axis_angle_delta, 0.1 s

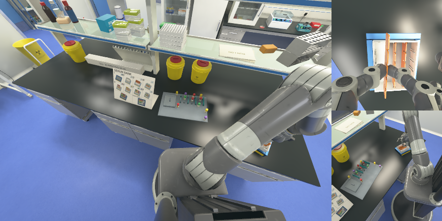R 257 -540 136, 13 0 -99, 69 -72 9, 0, tips 0 -11 175, 30 95 176, 0 8 178, -30 97 176. Base. Camera 11 154 891, 55 -2 -83, -4 -100 0

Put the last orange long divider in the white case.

position: -1.1 -1.5 -0.9; rotation: 0.00 -0.24 0.97 2.1; thumb: 0.0 1.1 -0.5; index: 0.0 0.0 0.0; middle: 0.0 -1.9 -0.9; ring: 0.0 0.0 0.0
base: 0.0 0.0 0.0
